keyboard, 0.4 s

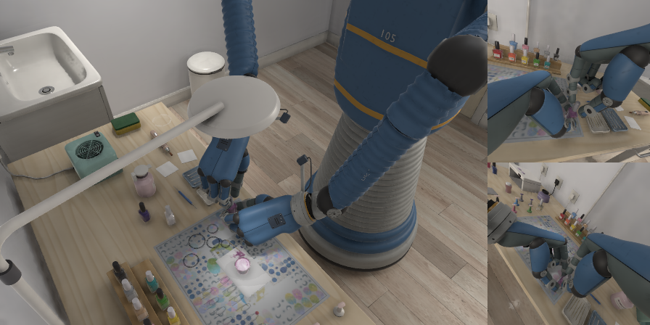R -49 852 690, 0 100 0, -49 0 -87, 7, tips 27 51 198, 29 98 200, 11 70 119, -18 65 106. L -42 907 678, -50 64 59, 77 0 64, 10, tips 27 -49 197, 29 -98 200, 11 -72 101, -19 -69 90. Camera 932, -1 72 70, 100 1 0

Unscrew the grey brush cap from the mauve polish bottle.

R> d1 w1 e34 x1 L> x10
